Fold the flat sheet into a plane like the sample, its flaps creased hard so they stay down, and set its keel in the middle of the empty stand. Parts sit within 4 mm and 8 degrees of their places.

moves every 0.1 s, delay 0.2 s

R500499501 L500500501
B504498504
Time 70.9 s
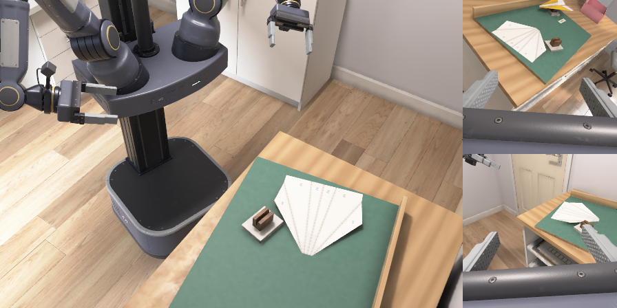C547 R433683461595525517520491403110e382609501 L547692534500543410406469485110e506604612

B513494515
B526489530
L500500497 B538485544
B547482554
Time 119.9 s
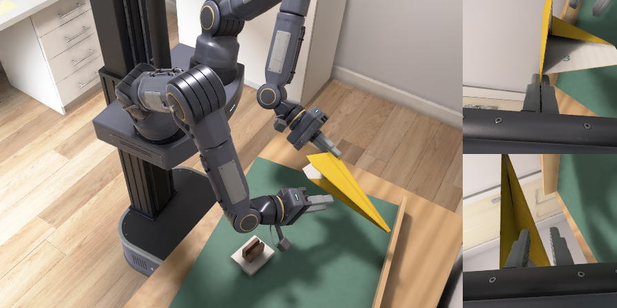C547 R563724418592524532471595513026e486638417 L571713446571533438457590499000e544628523

L499499501
hold
R502495501
R505488501500501499500
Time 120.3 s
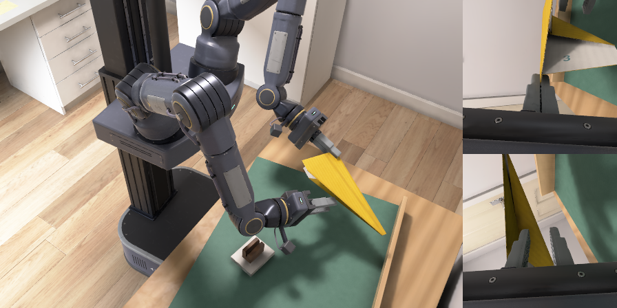C547 R566727420592522533471594518026e488641416 L571712446571533438470594516000e542627522

R510481501500501498500e501491508
R515478503
R518483506
R518491508
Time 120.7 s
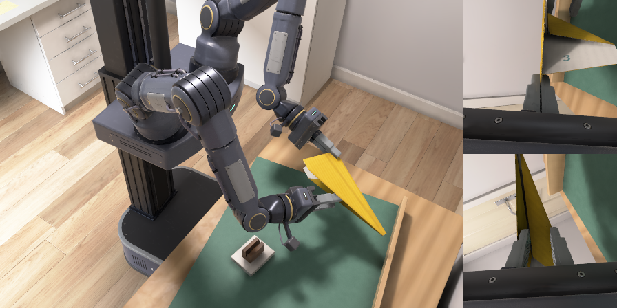C547 R569721420592521533472594519026e487638418 L571713446571533438470594516000e542627522

R517497509 L499499501500501500500
R516501510
R513501509 L499499501
R508501506
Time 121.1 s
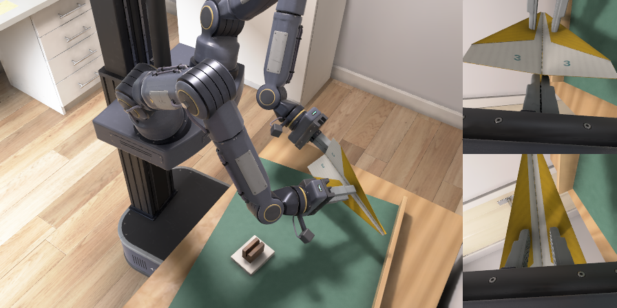C547 R577718423592521533472594519026e490637421 L572712446571533438470594516000e542627523

R504500504
R501499503
R499498503
hold
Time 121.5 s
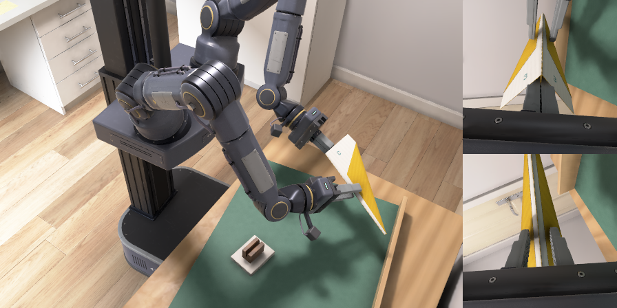C547 R580719424592521532472594519026e492638421 L571713446571533438470594516000e542627523

R499498503
R499498503
R499498503500500499500
R499499503
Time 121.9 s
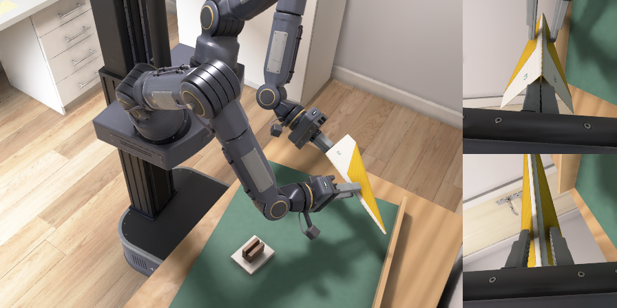C547 R580719425592521532472594518026e492637422 L571712446571533438470594516000e542627523

R499499503
R499498503
R499498503
R499498503
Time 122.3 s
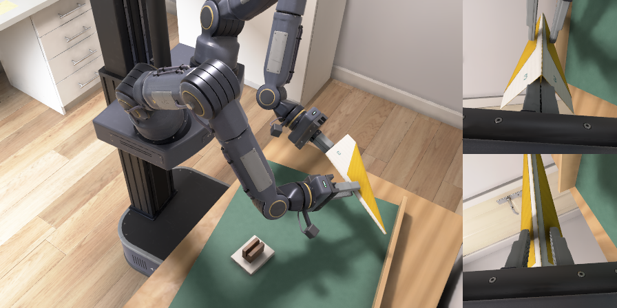C547 R579719426592520532473594519026e491637422 L571713446571533438470594516000e542627523

R499498503
R499498503
R499499503
R499499503
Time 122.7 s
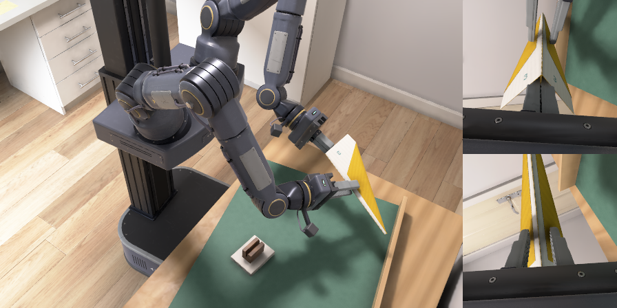C547 R579718426592520532473594519026e491637422 L571712446571533438470594516000e542627523

R498498503
R498498503
R499498503
R499498503
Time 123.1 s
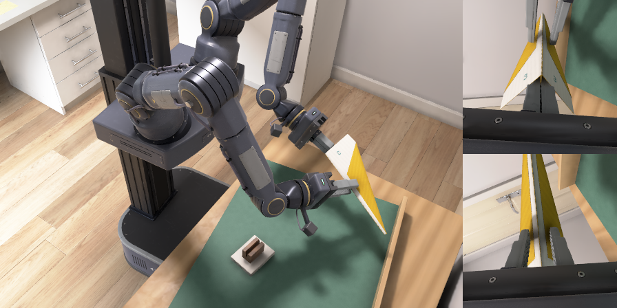C547 R578718427592520532473594519026e491636422 L571712446571533438470594516000e542627523

hold
R499498503
hold
R499499503
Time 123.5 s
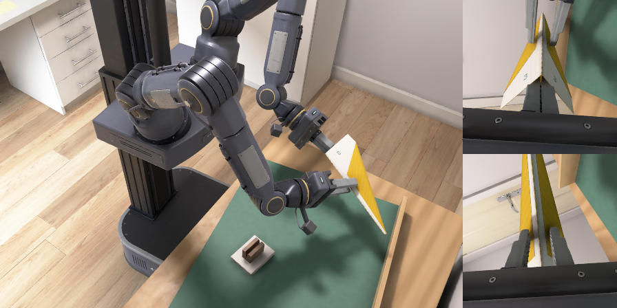C547 R578718428592520532473594518026e490636422 L571712446571533438470594516000e542627523

R499499503
R499498503
R499498503
hold
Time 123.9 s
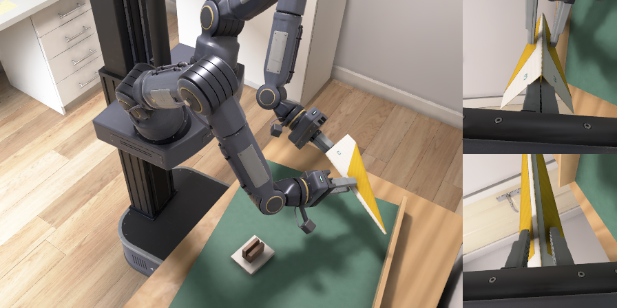C547 R578718428592520532473594518026e490636422 L571712446571533438470594516000e542627523

R499499503
R498498503
hold
R499498502
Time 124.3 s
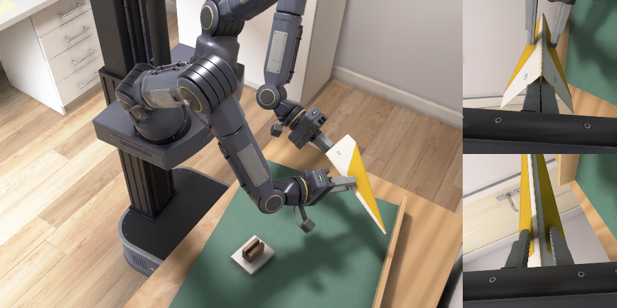C547 R577717429592520532473594519026e490635422 L571713446571533438470594516000e542627523

R499499503
R499499503
R499498503
R499498503
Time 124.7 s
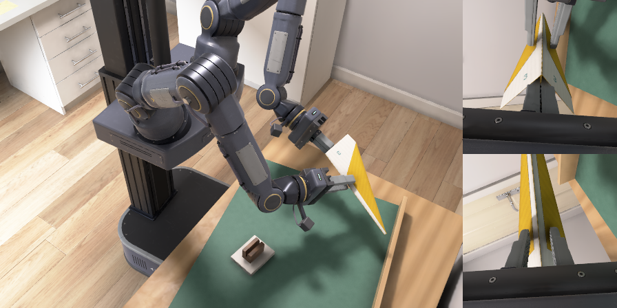C547 R577717429592520532473594518026e490635422 L571712446571533438470594516000e542627523

R499498503
hold
R499498503
hold
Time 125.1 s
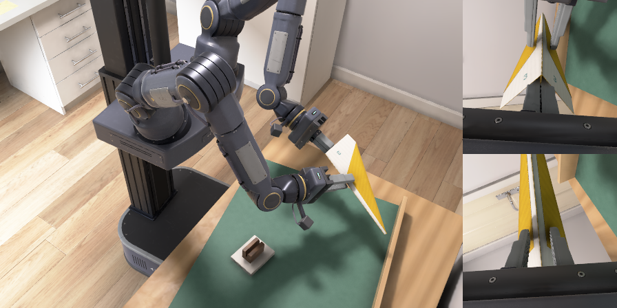C547 R576717430592520532473594518026e489634423 L571712446571533438470594516000e542627523

R499498503
R499498503
R496498501
R493498498
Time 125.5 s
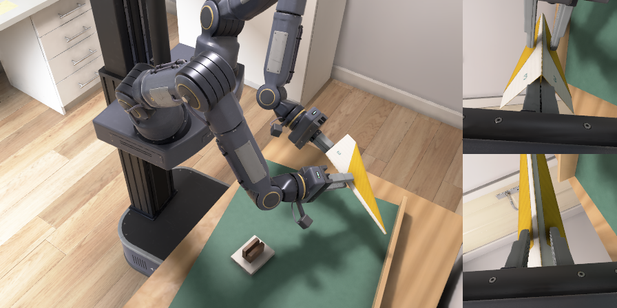C547 R576716431592520532473594518026e489634423 L571712446571533438470594516000e542627523

R490498496
R489498495
R487497494
R485497493
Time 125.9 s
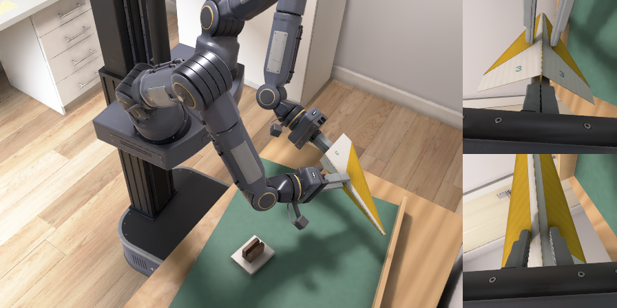C547 R573716430592520532473594518026e488633422 L571713446571533438470594516000e542627523

R484496492e494495500
R483496492
R486497494
hold
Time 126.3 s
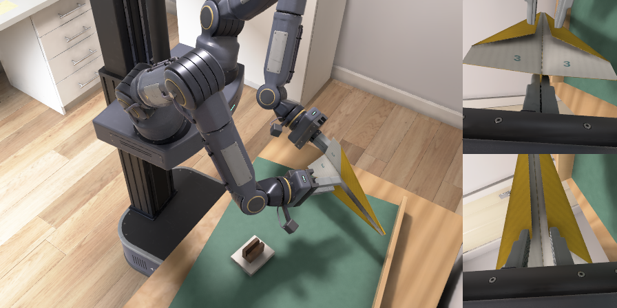C547 R566715426592520532473594519026e484631422 L571713446571533438470594516000e542627523

hold
hold
hold
hold
hold
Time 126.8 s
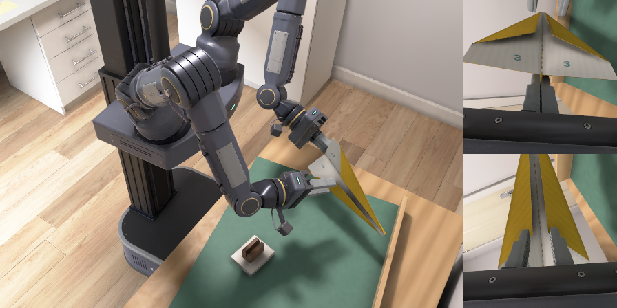C547 R564714424592520532473594519026e482630421 L571713446571533438470594516000e542627523

R500498502
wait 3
R488498493499500500534
R476495485 L499500501500500501500
R468492482495499501500 L497501499500502504500
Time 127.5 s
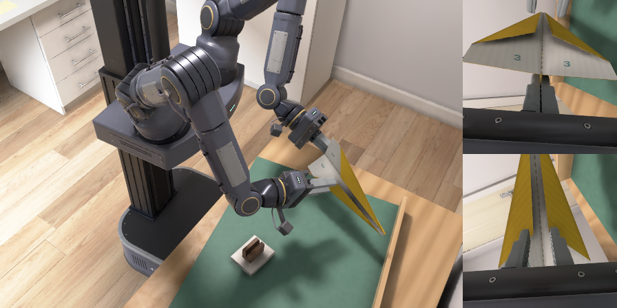C547 R564714425592520532473594519026e482630421 L571713446571533438470594516000e542627523

R467491484490497503500 L495503496500505508500
R472491490486495503500 L494505495499507512500
R477493494484495503500 L492507494499508515500
R481493497483495504500 L491507494500508516500
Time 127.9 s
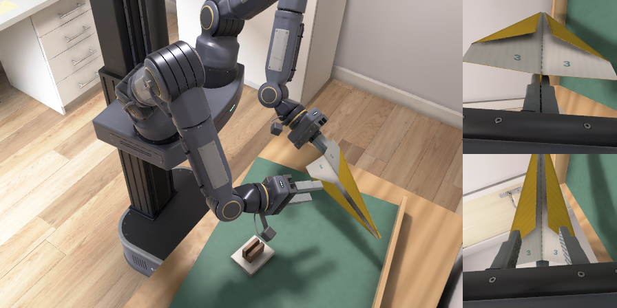C547 R553712418592523532471595513050e474626421 L570713445568537436466593517000e543626525

R483493498483495504500 L490507494500509516500
R485493499483495504500 L490506494499509515500
R486493499483494504500 L491506494499509515500
R486493499484494503500 L490506494500509516500
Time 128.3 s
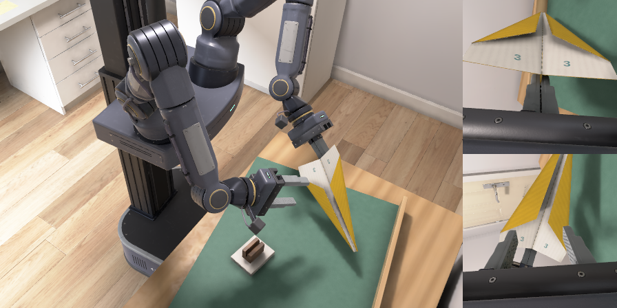C547 R543709415587538531466593484060e467618427 L566717442548551429447582523000e548626532

R485493499484495503500 L490506493500509516500
R486493499483495504500 L489505493499509516500
R486493499483495504500 L490505495499508516500
R486493499483495504500 L490505495500508515500
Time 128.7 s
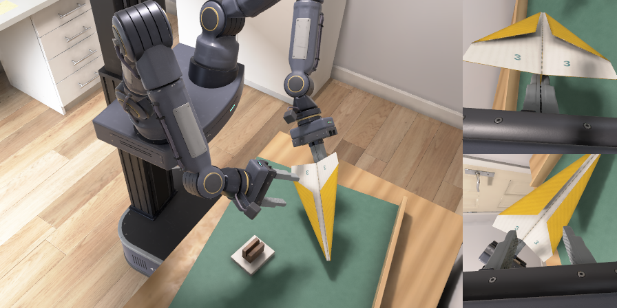C547 R536706414582550527463584459060e460612433 L562720438525560424433567531000e554629538

R486493499484495504500 L489505494500509515500
R485492498483495504500 L489505494499509516500
R486493499483495504500 L490505494499509516500
R486492499483495504500 L490505494499509516500
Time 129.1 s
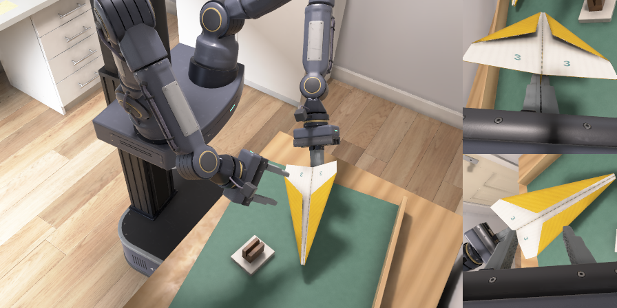C547 R530703413577561519462568437060e451608440 L558723436500563422423550540000e561636542

R485492498484494504500 L489506494499509516500
R486492498484494503500 L489506494499508515500
R486493498484495503500 L489506494500508515500
R486493498484495504500 L488506494500509515500
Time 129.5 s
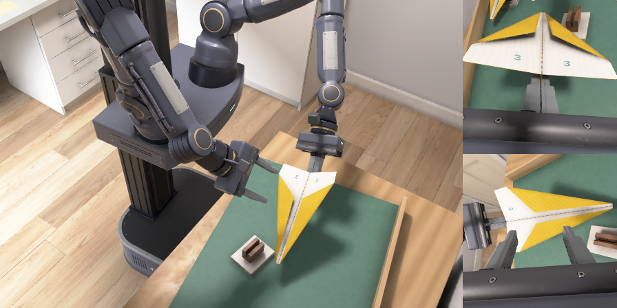C547 R525700412573568510464550421060e441605446 L554725433478560423420533549000e568646542

R486492498484495504500 L488508493499509515500
R486491498483495504500 L487512491499508516500
R486491498483495504500 L486516490500508516500
R488493498486496503500 L487515491500507513500
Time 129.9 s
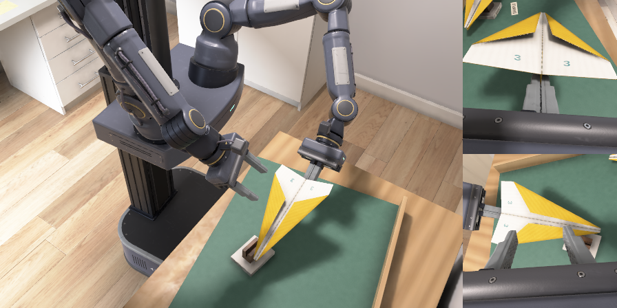C547 R518697411568573497470524408060e431605451 L549729429452551428422513561000e571657538

R491494499489497502500 L489514492499505510500e501533487
R495496500494498501500 L493508496499503505500
L498502500
L500499501500500500500
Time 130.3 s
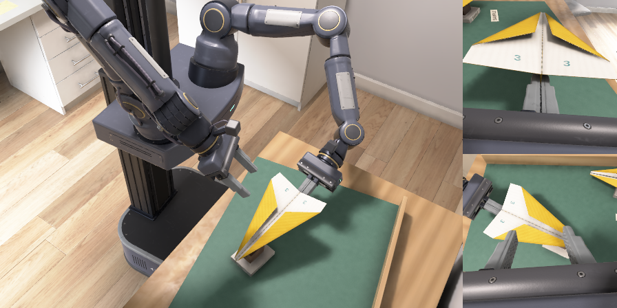C547 R513694409565574484475502403060e422605456 L543736425436539434428497569000e572672530

hold
L498500500
L492500493
L485501486
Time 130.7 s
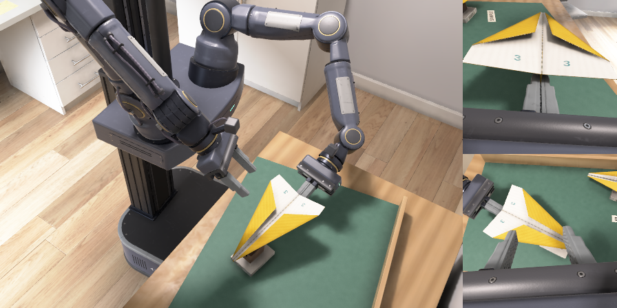C547 R513694409565574484476500403060e422605456 L543736425435538435428496570000e572674530

L479502478499500500500
L477503475
L481506481499499499500
L487509488
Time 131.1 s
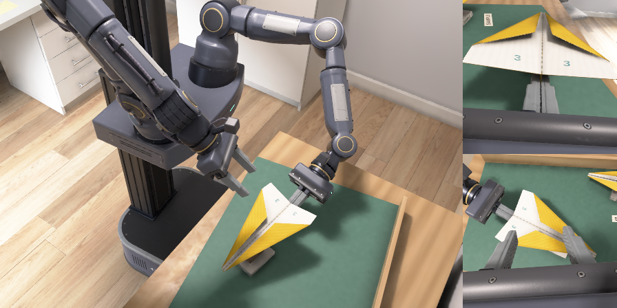C547 R513694409565574484476500403060e422605456 L536738417434538435428497570000e569675524

L493511495
L496512498
L498510499
L498508499
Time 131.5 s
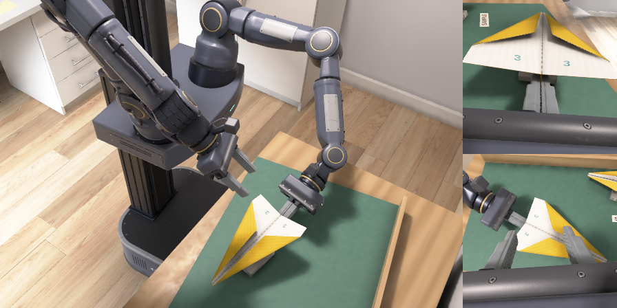C547 R513694409565574484476500403060e422605456 L531742412435538434428498569000e566679519

hold
hold
L500499502
hold
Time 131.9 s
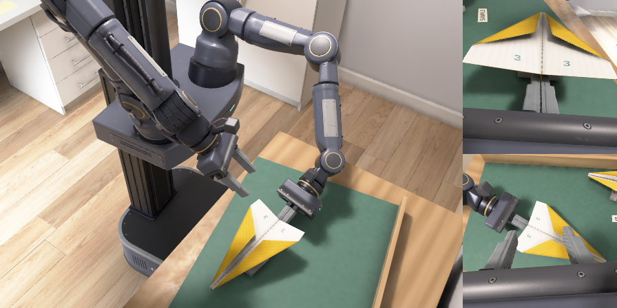C547 R513694409565574484476500403060e422605456 L530745411435538434428498569000e566682517

L500499501
hold
L500499501500501500528
hold
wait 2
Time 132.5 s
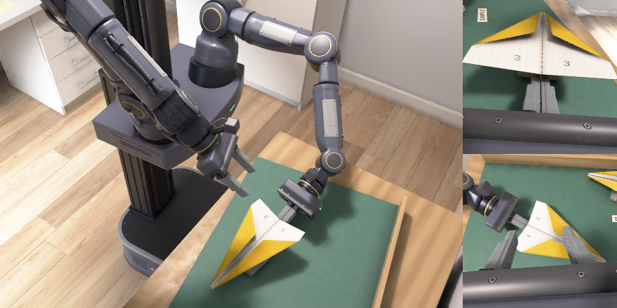C547 R513694409565574484476500403060e422605456 L531745412435538434428498570000e566682517

hold
hold
hold
hold
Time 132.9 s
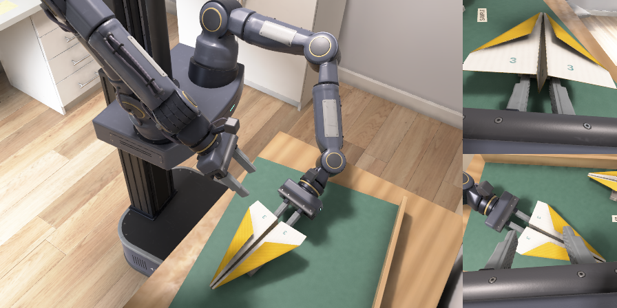C547 R513694409565574484476500403060e422605456 L530745412435538434428498570026e566682517

L501499503
L505499507
L510498512
L514497517500499499500
L516490519503500497522
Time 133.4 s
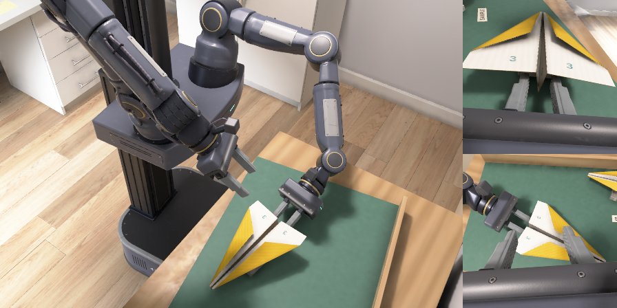C547 R513694409565574484476500403060e422605456 L531745412435538434428498570028e566682518

L517479519506500494500
L515469518508500491500
L514466518509500490500
L513467515509500490500
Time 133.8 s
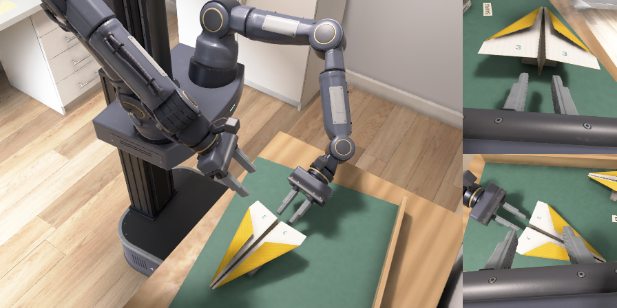C547 R513694409565574484476500403060e422605456 L538742419436542435428498569030e569673524

L511474512507500492500
L507483508504501495500
L502493504502501498500
hold
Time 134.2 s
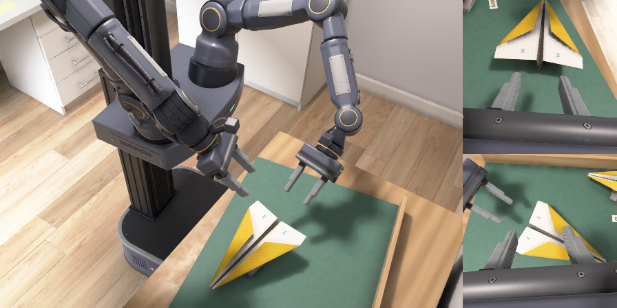C547 R513694409565574484476500403060e422605456 L544727426445560442427500569050e564652527

hold
L500499501
hold
hold
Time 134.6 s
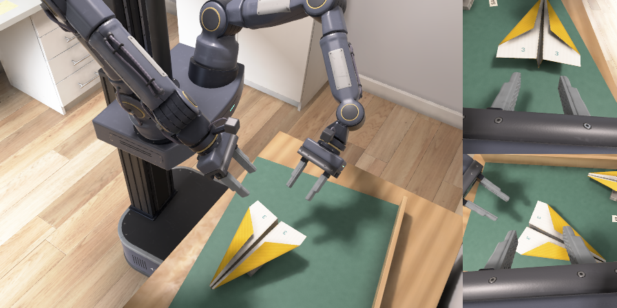C547 R513694409565574484476500403060e422605456 L545726427445562443428500569050e563650527

hold
hold
hold
hold
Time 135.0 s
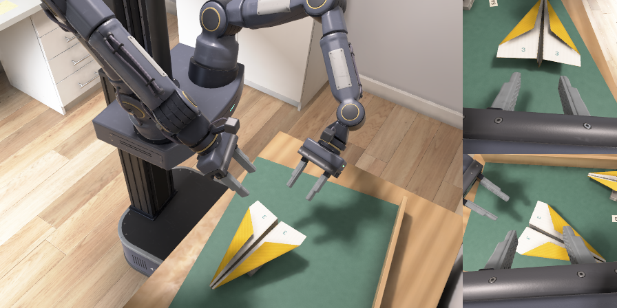C547 R513694409565574484476500403060e422605456 L545726427445562443428500569050e563650527

hold
hold
hold
hold
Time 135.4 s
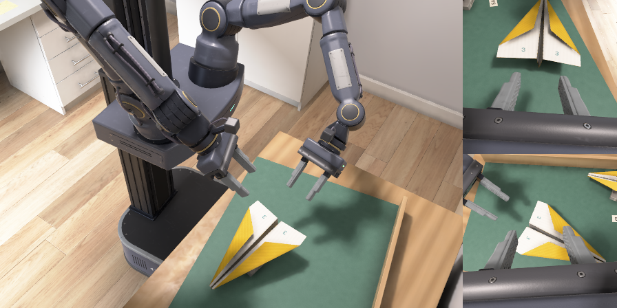C547 R513694409565574484476500403060e422605456 L545726427445562443428500569050e563650527

done
